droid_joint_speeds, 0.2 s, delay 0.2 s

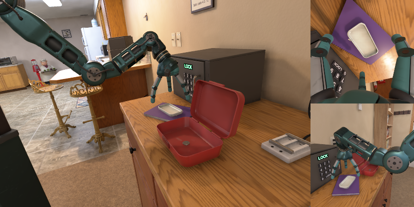R joints 44 32 84 -31 -91 -133, 402 -391 88, 1 0 -100, 15 99 0, 148, tips 0 -85 152, 74 42 152, -74 43 152. Torso joints 781. Camera -282 -674 338, 83 44 -36, 42 -90 -12

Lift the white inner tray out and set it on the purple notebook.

[0.00, 0.02, 0.15, -0.01, -0.15, -0.09, 0.00, 0.000, 0.000, 0.000, 0.000, 0.000, 0.000, 0.000, 0.000, 0.000, 0.000]
